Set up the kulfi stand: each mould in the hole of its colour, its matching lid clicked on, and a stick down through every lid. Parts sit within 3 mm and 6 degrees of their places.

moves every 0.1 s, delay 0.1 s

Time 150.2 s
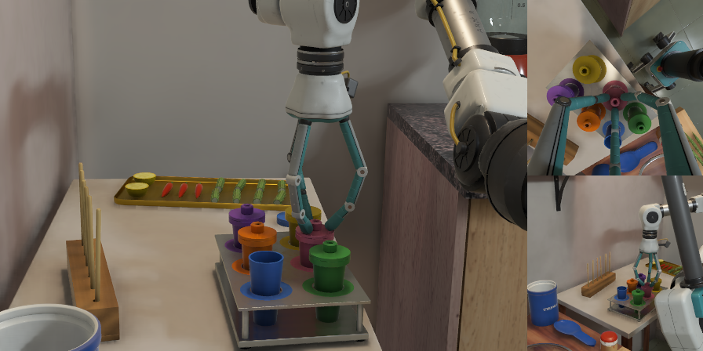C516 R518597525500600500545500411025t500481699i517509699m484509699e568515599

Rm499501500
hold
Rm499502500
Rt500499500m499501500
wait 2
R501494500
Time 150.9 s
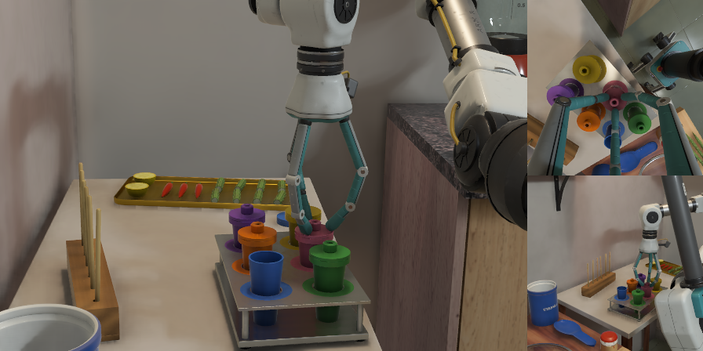C516 R518597525500600500545500411028t500480699i517510699m482510699e568515599

R501487502i501501501m500500501
R501477509e507511509
R500472520
R498478537i499500500
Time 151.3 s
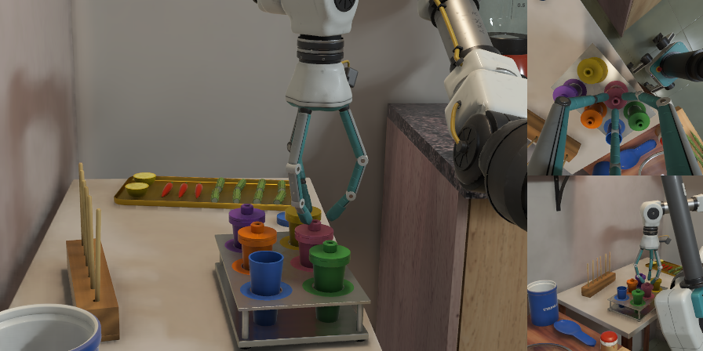C516 R518593527500600500545500411029t500479699i519511700m482511700e569515600

R497488552
R497501561e517562534
R496510563e528548525
R496517563e537534515
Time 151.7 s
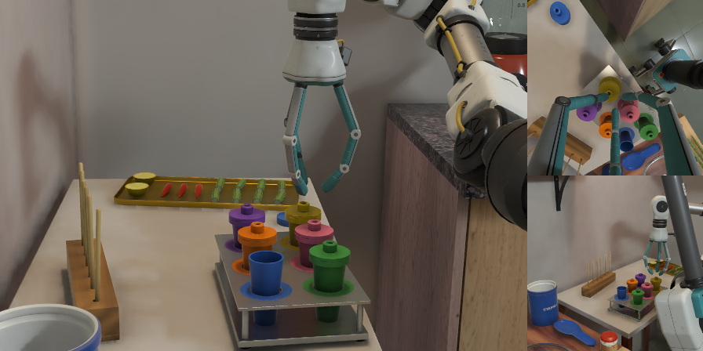C516 R517589545500600499545499411029t500479699i518511700m482510700e575531610

R497520563e544521507
R498522563
R497523563
R497523563
